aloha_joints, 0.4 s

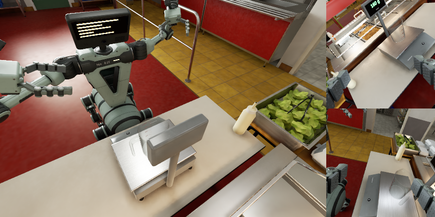R joints 83 58 -32 90 -40 91 -34, 473 -201 1164, 2 93 -36, 100 -2 1, 116. L joints 96 120 -30 130 -42 73 -11, 303 313 1139, 79 -41 -45, -55 -81 -22, 116. Torso joints 233. Camera 960 -174 1460, -58 39 -72, 52 85 4
[1.667, 2.089, -0.526, 2.273, -0.741, 1.271, -0.185, 1.00, 1.454, 1.019, -0.560, 1.572, -0.707, 1.586, -0.587, 1.00, 0.233]

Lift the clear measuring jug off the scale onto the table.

[1.667, 2.089, -0.526, 2.273, -0.741, 1.271, -0.185, 1.00, 1.447, 1.041, -0.568, 1.614, -0.735, 1.544, -0.551, 0.66, 0.233]
